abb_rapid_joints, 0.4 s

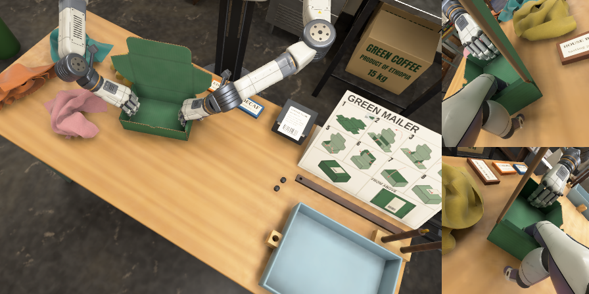R joints 75 58 -92 68 128 -70 -88, 547 -356 26, -4 2 -100, 6 100 2, 37, tips 15 23 124, 21 74 126, 4 74 126, -13 74 122, -27 74 109. L joints 76 6 -94 59 113 -53 -52, 560 -109 18, -5 -1 -100, 8 100 -1, 19, tips 16 -32 123, 21 -65 125, 5 -65 125, -11 -65 121, -27 -65 110. Torso joints 661. Base. Camera 1080 -24 884, -43 2 -90, -10 99 7
T_ROB_R: MoveAbsJ [75.2,57.9,-92.4,68.2,128.2,-70.2,-88.0], vmax, fine, tool0;
T_ROB_R: g_MoveTo 36.7;
T_ROB_R: Set_thumb [15.1,22.6,124.0];
T_ROB_R: Set_index [21.5,74.4,125.8];
T_ROB_R: Set_middle [4.2,74.2,125.6];
T_ROB_R: Set_ring [-12.5,73.9,122.1];
T_ROB_R: Set_little [-27.3,74.2,109.0];
T_ROB_L: MoveAbsJ [76.1,5.8,-94.3,59.4,112.7,-53.3,-52.3], vmax, fine, tool0;
T_ROB_L: g_MoveTo 18.6;
T_ROB_L: Set_thumb [15.5,-31.6,122.5];
T_ROB_L: Set_index [21.2,-65.0,125.1];
T_ROB_L: Set_middle [4.8,-65.3,124.5];
T_ROB_L: Set_ring [-11.1,-65.2,121.2];
T_ROB_L: Set_little [-27.3,-64.8,109.6];
Set_torso [660.7];
Set_base [0.0,0.0,0.0];

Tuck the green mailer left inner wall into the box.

T_ROB_R: MoveAbsJ [73.8,57.2,-92.4,66.0,128.0,-69.9,-89.2], vmax, fine, tool0;
T_ROB_R: g_MoveTo 20.0;
T_ROB_R: Set_thumb [14.9,22.7,124.0];
T_ROB_R: Set_index [20.4,62.3,123.4];
T_ROB_R: Set_middle [4.3,63.8,123.3];
T_ROB_R: Set_ring [-12.6,66.1,121.0];
T_ROB_R: Set_little [-26.9,72.2,109.0];
T_ROB_L: MoveAbsJ [74.8,5.7,-94.5,57.6,112.2,-53.5,-53.4], vmax, fine, tool0;
T_ROB_L: g_MoveTo 1.0;
T_ROB_L: Set_thumb [15.5,-31.7,122.5];
T_ROB_L: Set_index [21.1,-53.5,122.1];
T_ROB_L: Set_middle [4.8,-55.7,122.1];
T_ROB_L: Set_ring [-11.3,-57.9,119.6];
T_ROB_L: Set_little [-27.1,-59.8,108.5];
Set_torso [659.6];
